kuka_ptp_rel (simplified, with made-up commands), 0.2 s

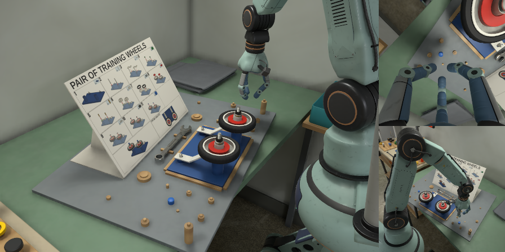R joints 38 8 126 10 38 -55, 275 -225 133, 0 0 -100, 98 17 0, 26, tips 0 -21 146, 18 10 146, -18 11 147. Torso joints 240. Base. Camera 35 789 644, 35 -77 -53, -91 -42 0

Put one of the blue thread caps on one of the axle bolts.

PTP_REL {A1 -0.23, A2 3.86, A3 1.13, A4 1.32, A5 -5.00, A6 -3.58}
GRIP(25.7)
